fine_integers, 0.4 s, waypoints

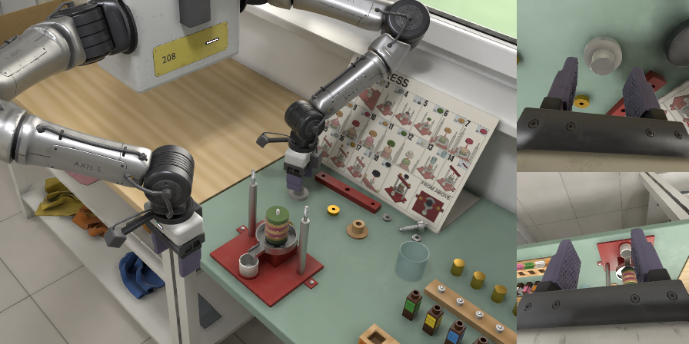R 471 -341 246, 0 0 -100, -100 0 0, 60. L 316 141 56, 0 -1 -100, -34 94 -1, 54. Base. Camera 1068 -728 994, -56 54 -63, 68 73 2
47139,-34123,24650,22217,-22182,13,6042,31571,14089,5600,5396,-30941,83,5438,0,0,0

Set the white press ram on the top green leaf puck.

47115,-34128,24677,22217,-22180,12,6042,31596,14123,3989,5395,-30941,83,5037,-14,-3,0
